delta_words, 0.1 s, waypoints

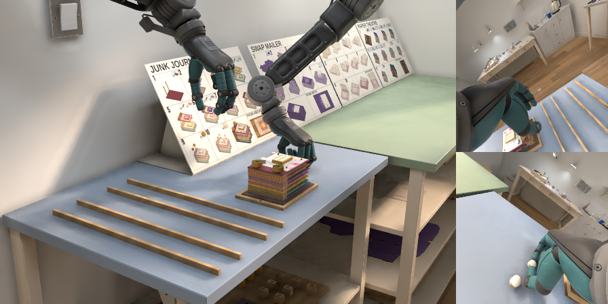R 179 497 1363, 0 100 0, 82 0 -57, 5, tips 17 31 106, 18 59 108, 6 44 74, -10 40 65. L -35 263 1083, 0 100 0, -82 0 57, 33, tips 15 -23 124, 24 -71 125, 6 -71 125, -10 -40 66. Base. Camera 496, 0 32 95, 100 0 0

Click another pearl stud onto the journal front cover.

R up 20 close 5t501505498i501495498m500500495r500500495 L right 1 open 1t501500500i500500501m500500499r500500498 B500500500
